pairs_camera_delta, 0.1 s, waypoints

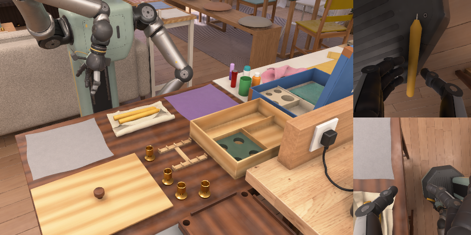R -348 -121 1274, -30 88 37, -50 -47 72, 56, tips 0 -38 145, 23 102 129, 0 36 146, -23 102 129. L -201 204 1893, 0 84 54, 99 -9 14, 32, tips 0 26 145, 23 -24 146, 0 -24 146, -23 -24 146. Base. Camera 1505, 0 -84 -55

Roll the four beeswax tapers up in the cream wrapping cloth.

R: position x=+0 y=+0 z=-1 rotation rx=+0.5 ry=+0.0 rz=-0.1 grip=+1 thumb thumb_x=+0 thumb_y=+0 thumb_z=+0 index index_x=+0 index_y=+0 index_z=+0 middle middle_x=+0 middle_y=+0 middle_z=+0 ring ring_x=+0 ring_y=+0 ring_z=+0 | L: position x=+0 y=+5 z=+4 rotation rx=+0.5 ry=-0.5 rz=-0.1 grip=+1 thumb thumb_x=+0 thumb_y=-1 thumb_z=+0 index index_x=+0 index_y=+0 index_z=+0 middle middle_x=+0 middle_y=+0 middle_z=+0 ring ring_x=+0 ring_y=+0 ring_z=+0 | base forward=+0 left=+0 turn_left=+0.0
